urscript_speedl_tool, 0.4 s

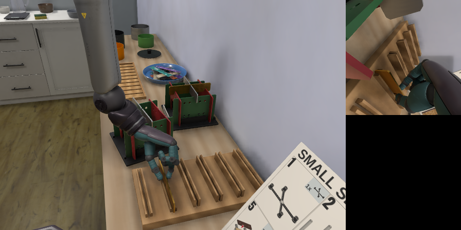R -9 490 480, 15 82 -56, 97 0 26, 1, tips 15 35 124, 16 58 126, 6 43 74, -10 40 66, -21 39 60. Camera 553, 1 54 84, 100 -3 0

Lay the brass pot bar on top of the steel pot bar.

speedl(in_tool([0.005, -0.001, 0.006, -0.01, 0.02, 0.01]), a=5)
rq_move(255)
set_thumb([0.000, 0.012, 0.000])
set_index([0.002, -0.016, -0.001])
set_middle([0.000, 0.000, 0.000])
set_ring([0.000, 0.000, 0.000])
set_little([0.000, 0.000, 0.000])
